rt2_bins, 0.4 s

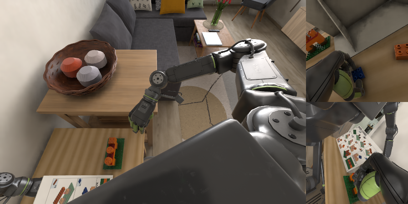R 255 -61 927, -21 26 -94, -48 82 33, 0, tips 21 44 80, 17 48 125, 6 43 74, -10 40 67, -22 39 60. L 229 408 697, -13 7 -99, 39 92 1, 16, tips 17 -25 107, 17 -67 108, 7 -44 66, -9 -40 59, -21 -40 53. Base. Head -26 58. Camera 84 -29 1423, 48 -23 -85, -44 -90 0

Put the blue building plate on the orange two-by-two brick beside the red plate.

0 128 128 128 128 128 128 255 128 128 128 128 128 128 128 128 128 128 128 128 128 128 128 128 128 139 128 128 128 252 128 128 128 128 128 128 128 127 126 127 127 127 128 127 126 128 128 128 128 128
